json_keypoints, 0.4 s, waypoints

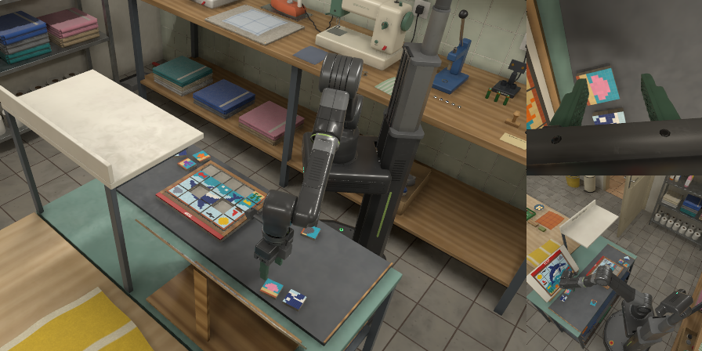R 290 571 68, 1 -1 -100, -59 -81 0, 56. Base. Camera 359 1421 1081, -2 -77 -63, -100 -2 6
{"arm": {"points": [289.4, 572.1, 187.6, 312.4, 601.9, 67.5, 267.6, 540.4, 67.7]}, "base": [0.0, 0.0, 0.000]}

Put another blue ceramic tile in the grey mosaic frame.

{"arm": {"points": [286.4, 602.5, 174.0, 303.7, 636.4, 54.0, 269.2, 568.6, 54.0]}, "base": [-0.1, 0.0, 0.000]}
